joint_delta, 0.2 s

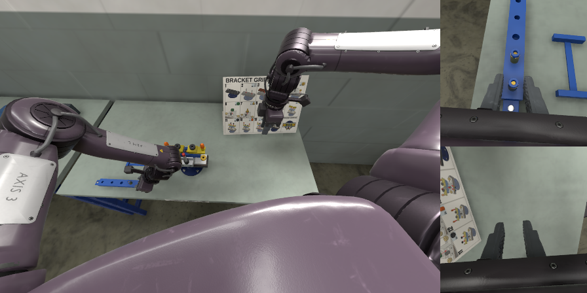R joints 131 60 -133 116 -76 14 70, 427 -299 232, 0 0 -100, -94 33 0, 25. L joints 92 3 -146 93 -77 -16 75, 443 260 33, 24 66 -71, 94 -34 0, 28. Torso joints 800. Base. Camera 123 -23 678, 52 -16 -84, -30 -96 0

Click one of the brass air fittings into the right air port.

L501500500499500501498472 B500500500
